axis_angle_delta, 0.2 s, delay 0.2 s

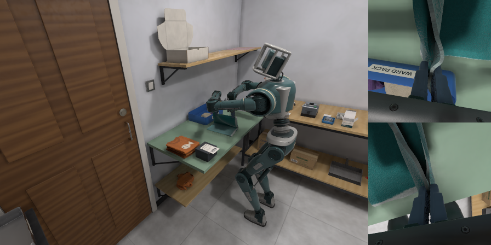R 343 -33 128, 0 -20 -98, 2 -98 20, 4. L 501 -14 125, 12 -18 -98, 17 97 -16, 7. Base. Camera -310 1343 806, 60 -67 -43, -76 -65 -7

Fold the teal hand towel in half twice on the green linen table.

right position: 0.3 5.3 -2.6; rotation: 1.00 -0.03 0.00 2.8; gripper: 0.0
left position: 0.2 5.4 -2.6; rotation: 0.52 -0.59 -0.62 8.1; gripper: 0.6
base: 0.0 0.0 0.0
